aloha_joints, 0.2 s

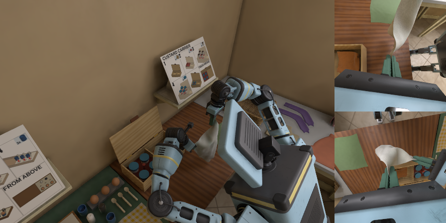R joints 159 26 -87 88 -55 103 66, 452 -94 363, 1 9 -100, -7 99 9, 2. L joints 134 33 -80 97 125 -76 -37, 476 29 257, -15 -58 -80, -97 24 0, 2. Torso joints 334. Base. Camera 82 678 1141, 51 -57 -65, -74 -67 0
[2.347, 0.578, -1.393, 1.694, 2.183, -1.322, -0.645, 0.02, 2.775, 0.454, -1.518, 1.544, -0.953, 1.805, 1.144, 0.02, 0.334, 0.000, 0.000, 0.000]

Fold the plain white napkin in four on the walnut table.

[2.388, 0.594, -1.409, 1.734, 2.164, -1.351, -0.583, 0.00, 2.795, 0.475, -1.561, 1.587, -0.932, 1.774, 1.301, 0.00, 0.336, 0.000, 0.000, 0.000]
